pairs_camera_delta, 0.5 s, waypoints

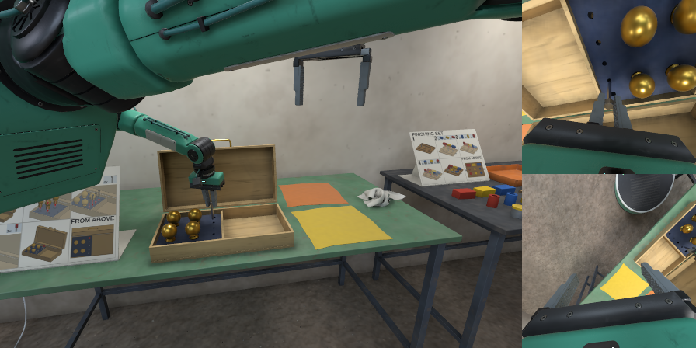R 131 -145 506, 2 95 30, -87 -14 48, 110. L -178 105 936, 7 87 49, -97 -6 24, 16. Base. Camera 494, -2 -95 -30

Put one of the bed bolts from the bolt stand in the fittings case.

R: position x=+0 y=+0 z=+0 rotation rx=+0.0 ry=+0.0 rz=-0.1 | L: position x=+1 y=+8 z=+3 rotation rx=+0.0 ry=+0.1 rz=-0.1 grip=-6 | base forward=+0 left=+0 turn_left=+0.0
